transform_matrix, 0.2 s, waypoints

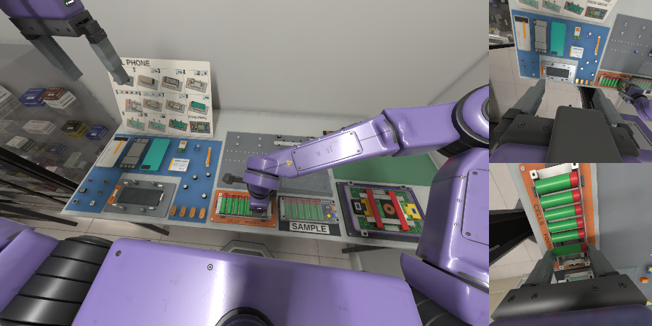R 293 -11 861, 0 0 -100, 100 3 0, 64. L 406 346 1198, 0 0 -100, 0 -100 0, 94. Base. Head 7 58. Camera 119 9 1382, 53 7 -85, 12 -99 0
right matrix: -0.031 1.000 -0.001 0.293 1.000 0.031 0.002 -0.011 0.002 -0.001 -1.000 0.861; gripper: 0.064
left matrix: 1.000 0.000 0.000 0.406 0.000 -1.000 0.000 0.346 0.000 0.000 -1.000 1.198; gripper: 0.094
base: 0.000 0.000 0.000
head: 0.124 1.011

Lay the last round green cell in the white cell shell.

right matrix: -0.030 1.000 -0.001 0.293 1.000 0.030 0.002 -0.011 0.002 -0.001 -1.000 0.850; gripper: 0.054
left matrix: 1.000 -0.001 0.000 0.407 -0.001 -1.000 0.001 0.347 0.000 -0.001 -1.000 1.198
head: 0.125 1.005
